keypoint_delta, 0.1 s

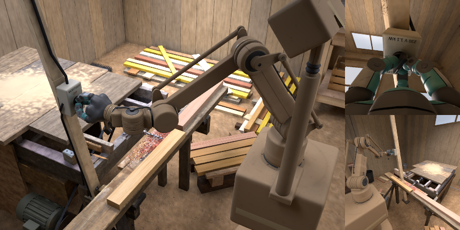R -318 679 1043, -87 0 49, -46 -38 -80, 7, tips 0 -19 119, 10 6 115, -10 6 117. Camera 1903, 0 57 82, 100 0 0

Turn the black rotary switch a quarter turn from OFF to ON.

R502501502494500490505494508t500523481i491490489m514487483
